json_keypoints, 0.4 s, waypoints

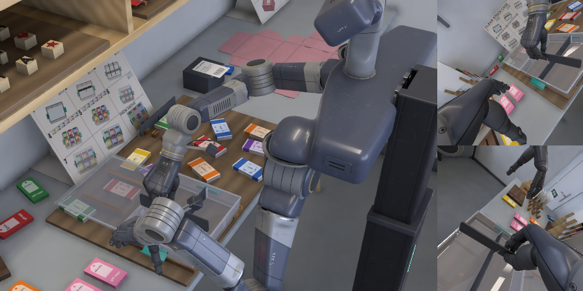R 421 195 105, 1 1 -100, 1 100 1, 0, tips 14 39 124, 24 52 125, 6 52 125, -11 43 56, -22 42 51. L 342 402 173, 0 0 -100, -94 34 0, 96, tips 15 12 123, 21 -106 124, 4 -106 125, -13 -107 122, -28 -104 102. Base. Camera -250 1098 1188, 39 -68 -62, -87 -50 0
{"right": {"points": [419.6, 194.1, 224.7, 420.6, 185.0, 104.6, 420.8, 205.0, 104.8], "thumb": [14.3, 38.5, 124.2], "index": [24.0, 51.9, 125.3], "middle": [5.5, 52.5, 125.2], "ring": [-10.5, 42.9, 56.0], "little": [-21.9, 41.8, 50.9]}, "left": {"points": [341.3, 402.4, 292.7, 287.2, 422.1, 172.5, 396.2, 382.2, 172.9], "thumb": [15.0, 12.0, 123.1], "index": [21.1, -105.7, 124.2], "middle": [4.0, -106.2, 125.3], "ring": [-12.5, -106.9, 121.5], "little": [-28.1, -104.4, 102.2]}, "base": [0.0, 0.0, 0.000]}

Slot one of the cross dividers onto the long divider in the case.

{"right": {"points": [418.3, 193.7, 215.3, 420.7, 184.9, 95.2, 421.1, 204.9, 95.4], "thumb": [14.8, 48.5, 121.1], "index": [22.5, 46.2, 123.1], "middle": [5.3, 47.7, 122.9], "ring": [-10.8, 43.2, 55.9], "little": [-21.2, 41.0, 51.6]}, "left": {"points": [341.3, 402.0, 292.8, 287.2, 421.8, 172.6, 396.2, 381.9, 173.0]}, "base": [-0.1, -0.1, 0.000]}
